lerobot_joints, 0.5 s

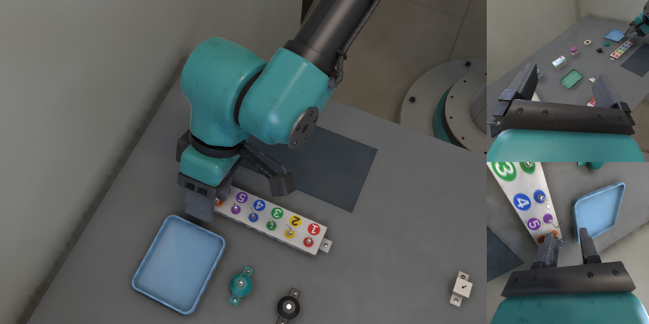R joints -13 82 31 -12 44 73, 926 -30 42, 42 26 -87, 74 46 50, 38. L joints 4 12 138 -3 -45 135, 560 336 293, 97 -7 -25, -17 -89 -42, 94. Camera 968 188 656, -17 -35 -92, -83 55 -6
{"right_j1.pos": -12.7, "right_j2.pos": 81.8, "right_j3.pos": 31.2, "right_j4.pos": -12.1, "right_j5.pos": 43.6, "right_j6.pos": 73.5, "right_grip.pos": 41, "left_j1.pos": 3.6, "left_j2.pos": 12.0, "left_j3.pos": 137.7, "left_j4.pos": -3.4, "left_j5.pos": -45.0, "left_j6.pos": 135.2, "left_grip.pos": 100}

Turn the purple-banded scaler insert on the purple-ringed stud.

{"right_j1.pos": -13.6, "right_j2.pos": 80.9, "right_j3.pos": 34.9, "right_j4.pos": -13.0, "right_j5.pos": 39.9, "right_j6.pos": 75.8, "right_grip.pos": 38, "left_j1.pos": 3.6, "left_j2.pos": 12.0, "left_j3.pos": 137.7, "left_j4.pos": -3.5, "left_j5.pos": -45.0, "left_j6.pos": 135.3, "left_grip.pos": 100}
